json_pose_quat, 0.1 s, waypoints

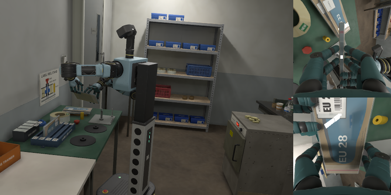R 338 89 1024, 7 81 -58, -6 -57 -82, 101, tips 19 -58 131, 19 59 131, -19 59 131, -19 -59 131. L 422 117 1063, -5 -57 -82, -8 -82 57, 8, tips 19 11 131, 19 -13 131, -19 -13 131, -19 11 132. Base. Camera -783 1649 1533, 36 -90 -25, -92 -39 8
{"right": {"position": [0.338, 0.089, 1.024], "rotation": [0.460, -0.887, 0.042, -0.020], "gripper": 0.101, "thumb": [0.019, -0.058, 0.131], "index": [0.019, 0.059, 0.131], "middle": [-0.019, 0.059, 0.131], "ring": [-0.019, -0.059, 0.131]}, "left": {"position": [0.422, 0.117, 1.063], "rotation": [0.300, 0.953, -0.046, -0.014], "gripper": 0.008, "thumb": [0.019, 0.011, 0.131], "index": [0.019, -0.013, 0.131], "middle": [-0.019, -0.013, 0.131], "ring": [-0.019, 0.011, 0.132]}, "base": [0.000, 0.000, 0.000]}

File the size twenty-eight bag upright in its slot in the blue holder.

{"right": {"position": [0.336, 0.067, 1.040], "rotation": [0.454, -0.890, 0.038, -0.022], "gripper": 0.112, "thumb": [0.019, -0.065, 0.131], "index": [0.019, 0.066, 0.131], "middle": [-0.019, 0.065, 0.131], "ring": [-0.019, -0.065, 0.131]}, "left": {"rotation": [0.301, 0.953, -0.043, -0.015], "gripper": 0.000, "thumb": [0.019, 0.001, 0.126], "index": [0.019, 0.004, 0.124], "middle": [-0.019, 0.002, 0.124], "ring": [-0.019, -0.005, 0.123]}}
